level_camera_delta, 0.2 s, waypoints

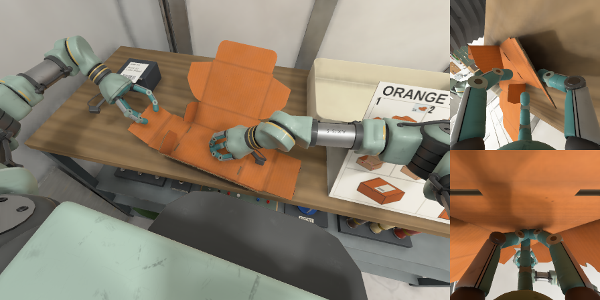R -29 510 360, -66 69 30, -67 -36 -65, 0, tips 0 1 142, 2 10 146, -7 5 148. L -249 464 453, 66 70 -29, -64 72 28, 48, tips 0 32 147, 28 -16 146, -28 -16 146. Base. Head 19 55. Camera 1363, 0 82 57, 100 0 0

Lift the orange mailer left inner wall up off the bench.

R498509498499500499545t500522484i469474467m537477463 L509481496500500500500t500499500i500500500m499499500 B500500500
